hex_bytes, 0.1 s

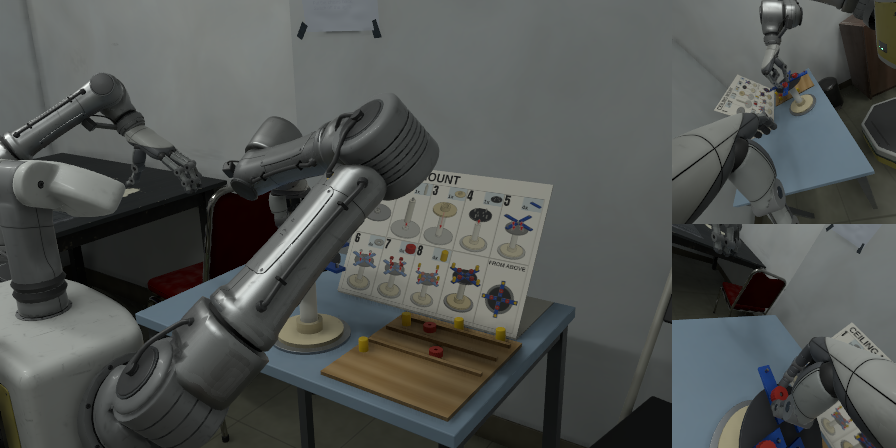R -111 424 1209, -1 100 -1, 17 1 99, 9, tips 16 32 134, 17 67 135, 7 48 68, -11 47 60. L -411 377 1430, 0 100 -1, -93 0 38, 104, tips 6 35 118, 25 -136 118, 7 -137 118, -12 -138 114. Base. Camera 611, -1 31 95, 100 5 0

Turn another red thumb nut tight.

7FE8048017FE808A90FFF800800800800800800800800800800800800800800800800800800000800800800800800800800800800800800800800800800
